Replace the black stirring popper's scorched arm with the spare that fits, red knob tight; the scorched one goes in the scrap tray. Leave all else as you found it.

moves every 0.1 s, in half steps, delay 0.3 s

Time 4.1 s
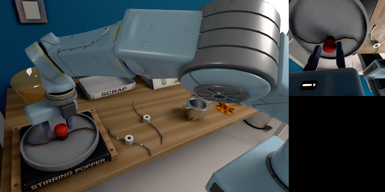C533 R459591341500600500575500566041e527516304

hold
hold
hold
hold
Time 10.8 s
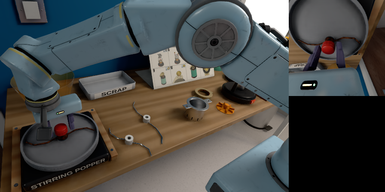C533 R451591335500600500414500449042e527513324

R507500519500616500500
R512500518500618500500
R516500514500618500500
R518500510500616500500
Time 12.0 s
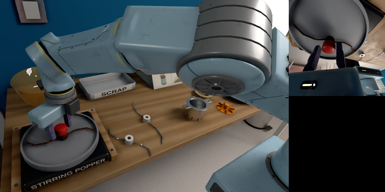C533 R458591342500600500560500580042e527518303

R499502498498500501465
hold
R499500498500500500500
hold
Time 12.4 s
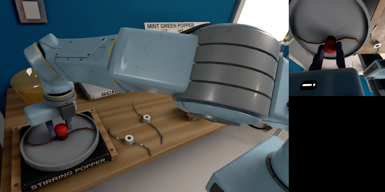C533 R458591341500600500575500566031e526521300

hold
R498500501500478500500
R495500503500452500500
R492502505500422500500
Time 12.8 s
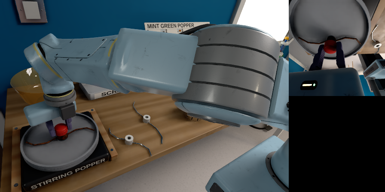C533 R458591341500600500575500566031e526521300

R486502504500396500500
R485502503499384498500
R484502498499382498500
R485502495497382499500
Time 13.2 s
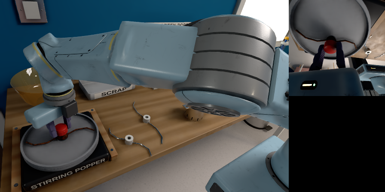C533 R457591342500600500540500592031e526518305

R486502493497382499500
R488502489499380498500
R490502485499382498500
R492502484499384498500
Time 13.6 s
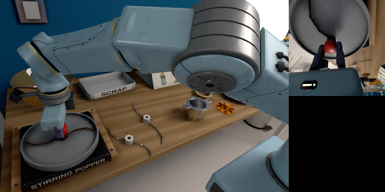C533 R454591342500600501465499594031e526516312

R496502483498384497500
R501502483498384497500
R504502483499380498500
R506502484499384498500
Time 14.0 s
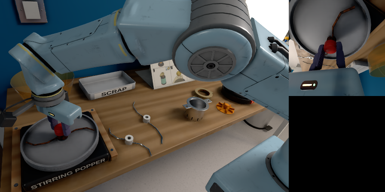C533 R452591339499600501405499531031e526515318

R510502486499382498500
R514502489499384498500e508484516
R515502490499382498500
R516502495501384497500
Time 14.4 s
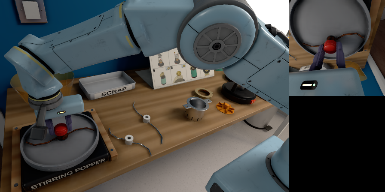C533 R452591336499600500416500445031e528512322

R518502498501384497500
R517502501499384498500
R515502505499388498500
R514502507499388498500
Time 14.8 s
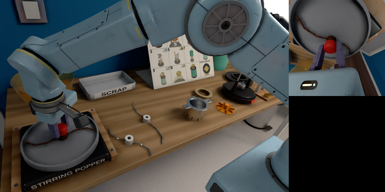C533 R455591334499600500489500401031e530508327

R511502510499388498500
R509502511499392498500
R506502513499390498500
R503502512499396498500
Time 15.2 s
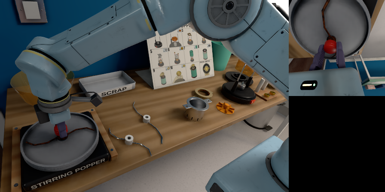C533 R458591335500600500569501427031e532505335

R500502512499398498500
R497502514499396498500
R495502510499396498500
R492502510499404498500
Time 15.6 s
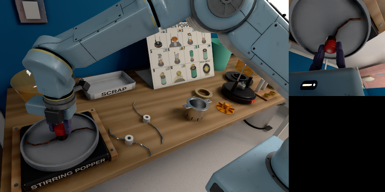C533 R459591338499600501600501499031e533506342

R493502507499424498500
R495502503499448498511
R498502501499474498500
hold
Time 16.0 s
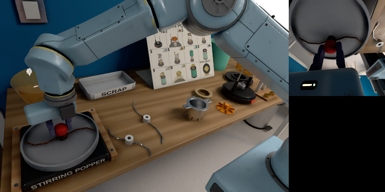C533 R458591341499600500573500569031e533508349

hold
R499500498
R499500498500500500500
hold
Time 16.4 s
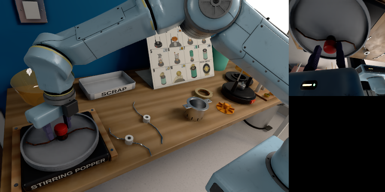C533 R458591342500600500554500584042e533510350

hold
R504500500500522500500
R510500501500546500500
R512500497500570500500
R509500492500590500500
R507500486500596500500
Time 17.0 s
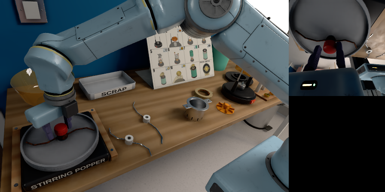C533 R459591341500600500567500575042e533509349

R506498484503598501500
R504498483502602499500
R497500481500606500500
R494500483500608500500
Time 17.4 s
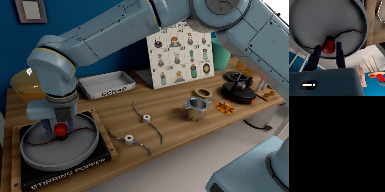C533 R460591339500600500599500514042e534505344

R491500482502610499500
R487500484502610499500
R484500489501608502500
R483500492501612502500
